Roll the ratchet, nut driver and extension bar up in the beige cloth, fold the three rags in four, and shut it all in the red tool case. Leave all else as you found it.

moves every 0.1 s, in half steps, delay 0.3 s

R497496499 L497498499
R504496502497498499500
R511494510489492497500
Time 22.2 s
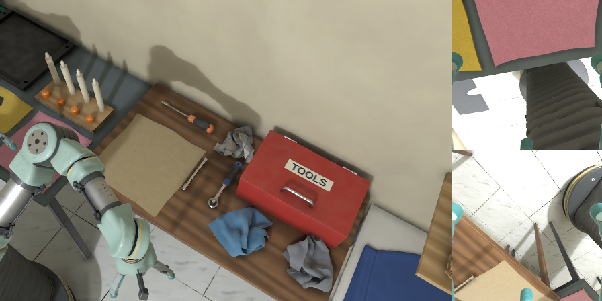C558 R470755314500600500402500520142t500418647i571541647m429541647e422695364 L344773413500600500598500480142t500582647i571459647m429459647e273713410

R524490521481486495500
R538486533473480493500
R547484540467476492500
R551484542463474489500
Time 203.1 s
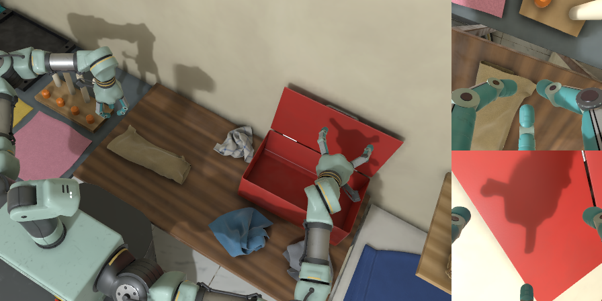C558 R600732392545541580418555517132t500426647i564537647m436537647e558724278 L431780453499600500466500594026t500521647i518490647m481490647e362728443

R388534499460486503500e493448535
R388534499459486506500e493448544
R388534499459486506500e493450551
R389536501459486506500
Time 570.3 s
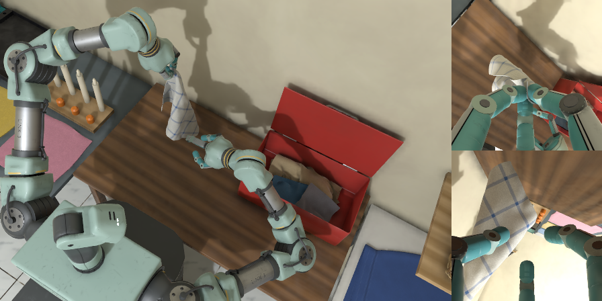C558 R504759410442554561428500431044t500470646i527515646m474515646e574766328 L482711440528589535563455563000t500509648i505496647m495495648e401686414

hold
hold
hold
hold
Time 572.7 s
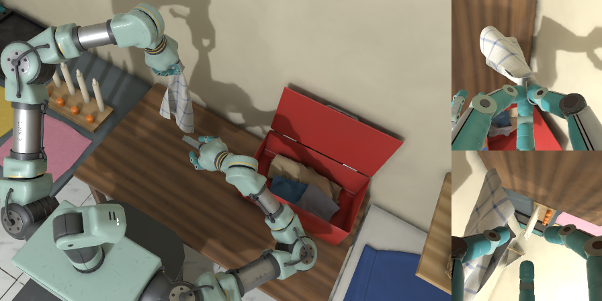C558 R501758409447554565422500437044t500470646i527515646m474515646e574764329 L484711440525592532483472594000t500508648i505497647m495495648e404679408

R492496495501504502500 L502498496488458488500e515484482
R494496497 L503496498487458487500
R492496498501504502500 L502496496489458486500
R492494498502504499500 L502496496489458486500
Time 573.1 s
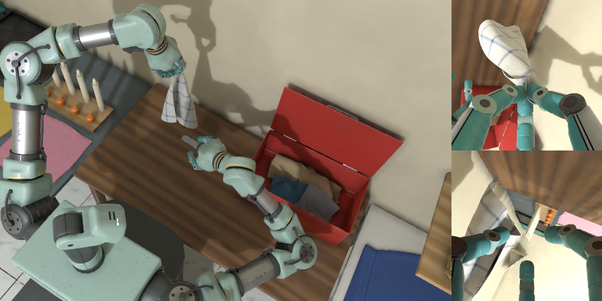C558 R500758408448554566421500439044t500470646i527515646m474515646e574763329 L485711440523592532457480588000t500508648i505497647m495495648e405676405

R492496498502504499500 L501496497489458486500
R494496497502504499500 L502498499487456487500
R494496497 L502498499488458488500e515502502
R494496497500504500500e493506509 L502498496489462490500
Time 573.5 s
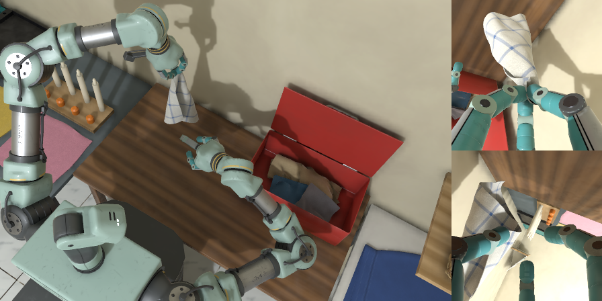C558 R499757408450553568420500441044t500470646i527515646m474515646e573763330 L485710440523592532435490575000t500508648i505497647m495495648e406674402

R494496497 L502498496492466491500
L501498497495474491500
R496496498 L499496498496482493500e506506506
hold
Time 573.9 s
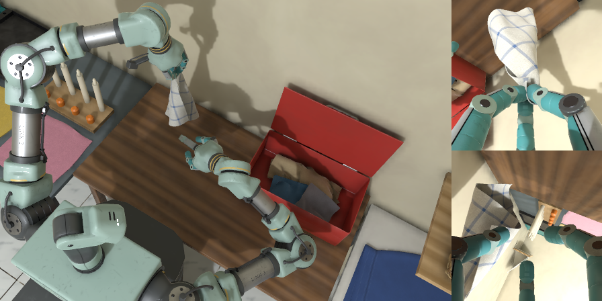C558 R499757408451553569418500442044t500470646i527515646m474515646e573764331 L486711440522593531418500558000t500508648i505497647m495495648e408673401

hold
L497498499500498500500
hold
hold
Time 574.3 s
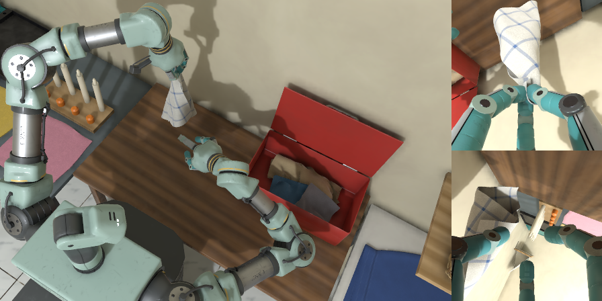C558 R498757408452553569418500443044t500470646i527515646m474515646e573764331 L486710439522593531413504549000t500508648i505497647m495495648e408673401

hold
hold
hold
hold
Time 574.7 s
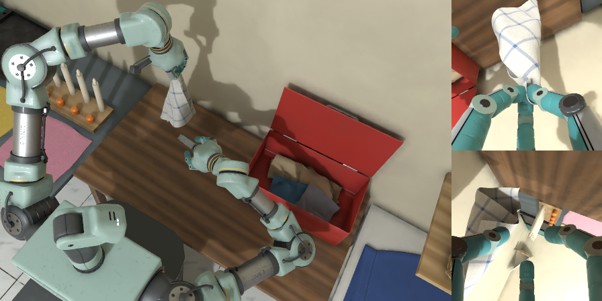C558 R498757408452553569418500443044t500470646i527515646m474515646e573764331 L486710440521593531412504548000t500508648i505497647m495495648e408673401

hold
hold
hold
hold
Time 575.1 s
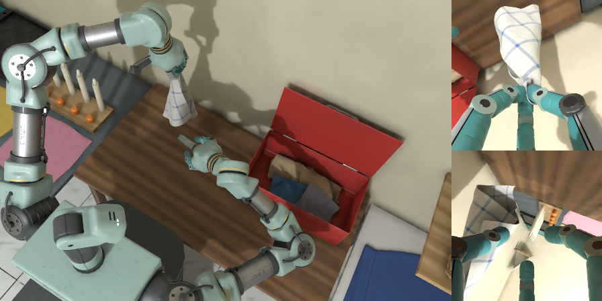C558 R498757408452553569418500443044t500470646i527515646m474515646e573764331 L486710440521593531412504548000t500508648i505497647m495495648e408673401

hold
hold
hold
hold
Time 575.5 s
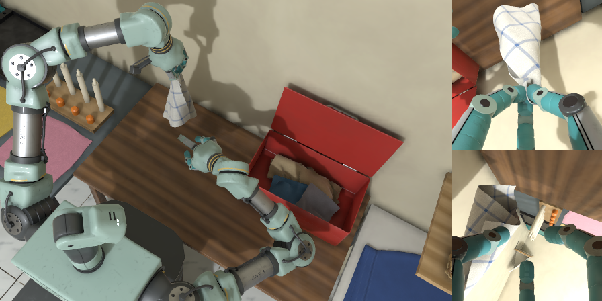C558 R498757408452553569418500443044t500470646i527515646m474515646e573764331 L486710440521593531412504548000t500508648i505497647m495495648e408673401

hold
hold
hold
hold
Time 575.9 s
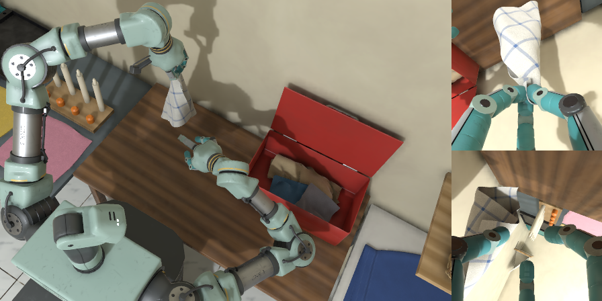C558 R498757408452553569418500443044t500470646i527515646m474515646e573764331 L486710440521593531412504548000t500508648i505497647m495495648e408673401

hold
hold
hold
hold
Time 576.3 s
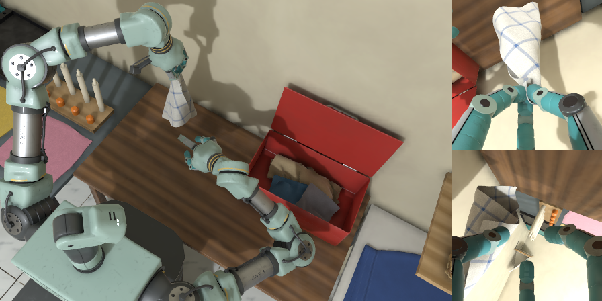C558 R498757408452553569418500443044t500470646i527515646m474515646e573764331 L486710440521593531412504548000t500508648i505497647m495495648e408673401

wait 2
R502496499501498502500
R506494503501492502500
R517490509501484502500
R525486515502476499500
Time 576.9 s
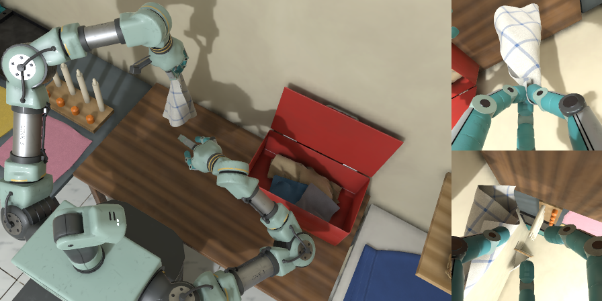C558 R498757408451553569418500442044t500470646i527515646m474515646e573764331 L486710440521593531412504548000t500508648i505497647m495495648e408673401

R535482519503468501500
R538482524504462500500
R538480529504460502500
R533478532504458502500
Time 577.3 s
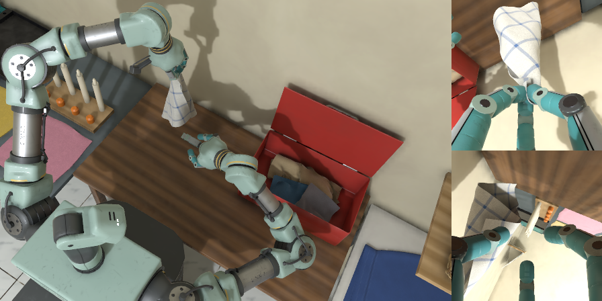C558 R502755410443553563426500433044t500470646i526515646m474515646e573764330 L486710440521593531412504548000t500508648i505497647m495495648e408673401

R528476539504458502500
R519478547504458502500
R510480557502458503500
R503480561500460504500
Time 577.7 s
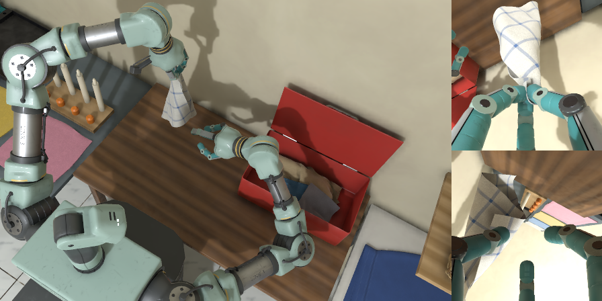C558 R508752415428550548445501417044t500470646i526515646m474515646e571763334 L486711440521593531412504548000t500508648i505497647m495495648e408673401

R500480558500464504500
R500482551500468504500
R499486538501476502500
R498490524500484500500
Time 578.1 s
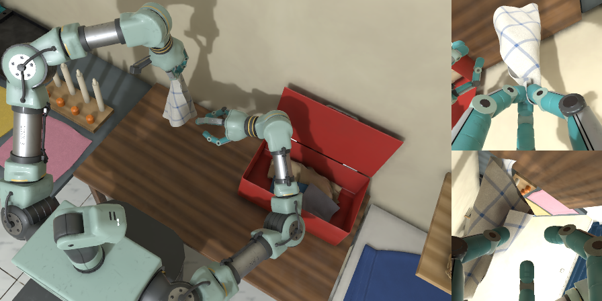C558 R509749425417548529467500406044t500470646i526515646m474515646e563756347 L486711440521593531412504548000t500508648i505497647m495495648e408673401

R497494511
R499496503500498500500
hold
hold
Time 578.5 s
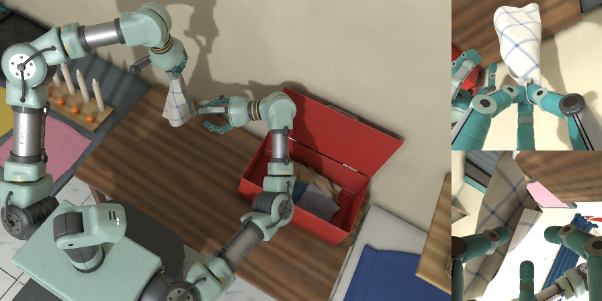C558 R509747431414547519479500402044t500470646i526515646m474515646e556749356 L486711440521593531412504548000t500508648i505497647m495495648e408673401

hold
hold
hold
hold
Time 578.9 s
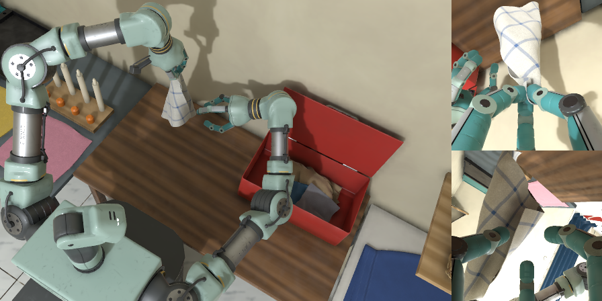C558 R509747431414547519479500402044t500470646i526515646m474515646e556749356 L486710440521593531412504548000t500508648i505497647m495495648e408673401

hold
R498498497t500502500i498499500m502499500 L498498497500502500500
R495498496t500507498i492495497m508495497 L498498497501506502500
R492500495t500502500i498499500m502499500 L499498498502510503500
R490500494t500507498i492495497m508495497 L499498498503514505500
R487502494t500498501i502501502m498501502 L499498498506518506500
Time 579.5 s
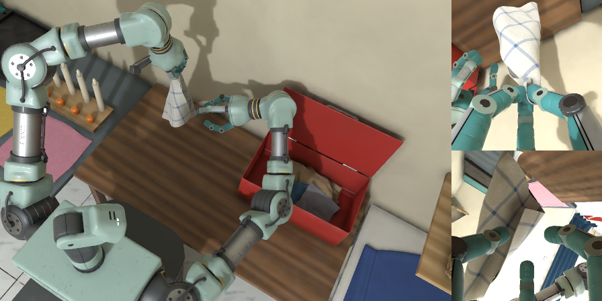C558 R509747431414547519479500402042t500471646i525515646m475515646e556749356 L486711440521593531413504549000t500508648i505497647m495495648e408673401

R484502493t500498501 L498498497506522506500
R484504493m496502502 L498496497507524508500
R483502491 L498496497505526509500
R484502493 L499496498505526509500
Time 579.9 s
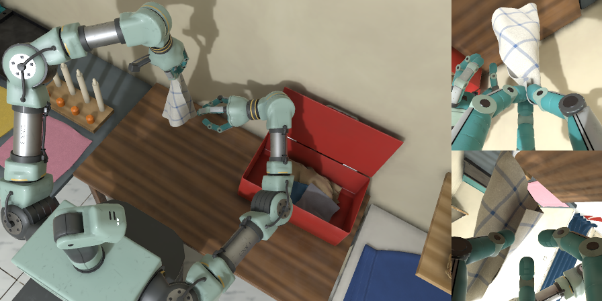C558 R508748430414547519478500402032t500475646i521512645m480512646e556751355 L486711440521593531417500556000t500508648i505497647m495495648e408674402

R483502491 L499498498505524509500
R484504493 L499498498507524508500
R484504493 L498498497507524508500
R486502492 L498498497507524508500
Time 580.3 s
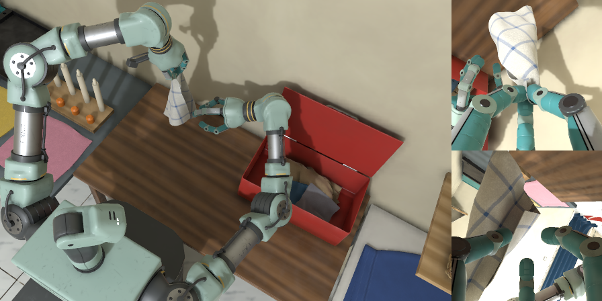C558 R505749429414547519478500402038t500473647i523513647m477513647e556753355 L486710440521593530427495568000t500508648i505497647m495495648e408676404

R484502493 L498496497505524509500
R486502492 L499498498504522507500
R487502494 L499498498504520507500
R490500494 L499498498505514504500
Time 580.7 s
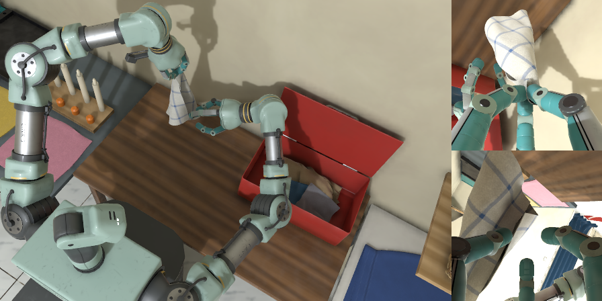C558 R503750428414547519478500402038t500473647i523513647m477513647e556754355 L486711440522593531438489577000t500508648i505497647m495495648e408677405

R492500495 L498498497504510502500
L498496497501506502500
hold
hold
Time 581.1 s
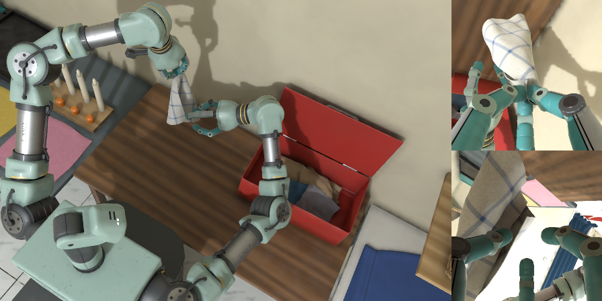C558 R501750428414547519478500402038t500473647i523513647m477513647e556755354 L486711440521593531447485583000t500508648i505497647m495495648e408678406

L501498497
hold
hold
hold
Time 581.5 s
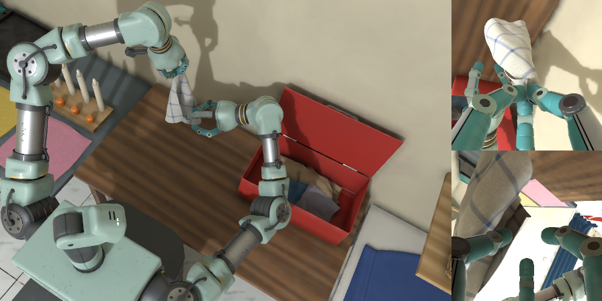C558 R500751428414547519478500402038t500473647i523513647m477513647e556756354 L486710440521593530449484584000t500508648i505497647m495495648e408678406

hold
hold
hold
hold
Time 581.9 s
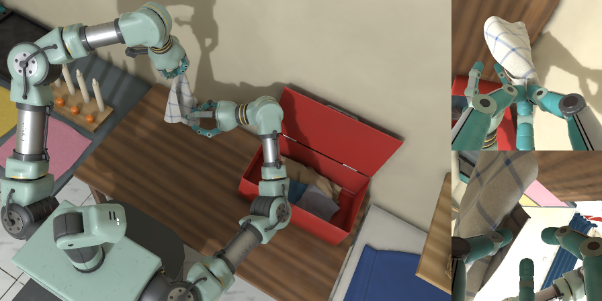C558 R501751428414547519478500402038t500473647i523513647m477513647e556756354 L486711440521593530449484584000t500508648i505497647m495495648e408678406

hold
hold
hold
hold
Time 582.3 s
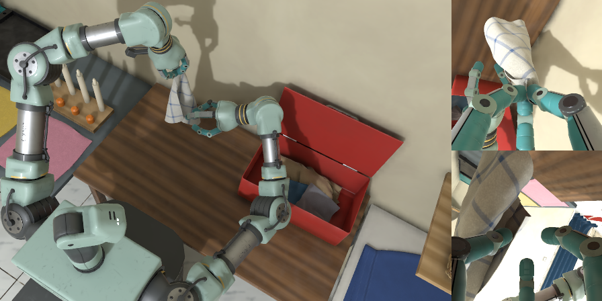C558 R501751428414547519478500402038t500473647i523513647m477513647e556756354 L486711440521593530449484584000t500508648i505497647m495495648e408678406

hold
hold
hold
hold
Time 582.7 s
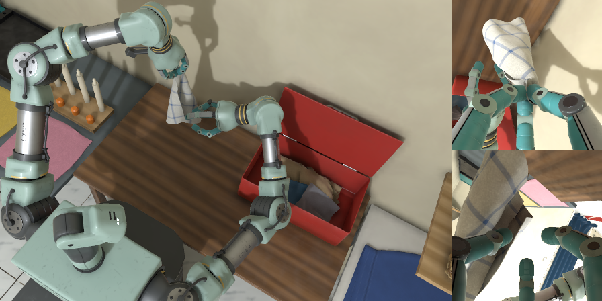C558 R501751428414547519478500402038t500473647i523513647m477513647e556756354 L486711440521593530449484584000t500508648i505497647m495495648e408678406

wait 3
R496498498
R493500500
R487504501
R480508502
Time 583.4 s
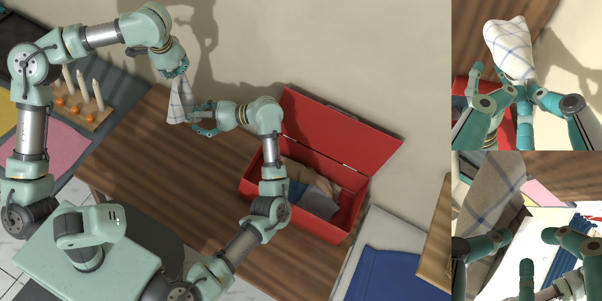C558 R500751428414547519478500402038t500473647i523513647m477513647e556756354 L486711440521593530449484584000t500508648i505497647m495495648e408678406

R477510504
R473512505
R473512505
R471514506
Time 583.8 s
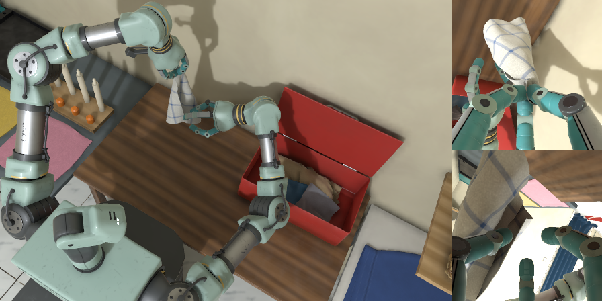C558 R498752428414547519478500402038t500473647i523513647m477513647e555757355 L486711440521593530449484584000t500508648i505497647m495495648e408678406

R474512506
R477512504
R482506501
R488504500
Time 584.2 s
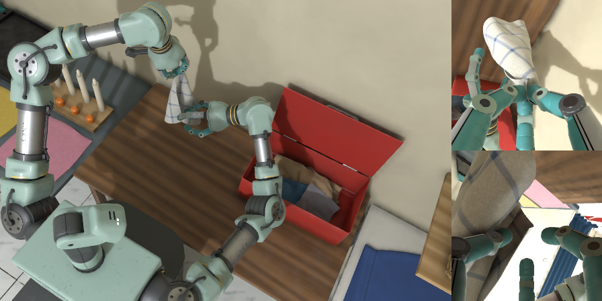C558 R493755430414547519479500402038t500473647i523513647m477513647e552759357 L486711440521593530449484584000t500508648i505497647m495495648e408678406

R493500500
hold
hold
hold
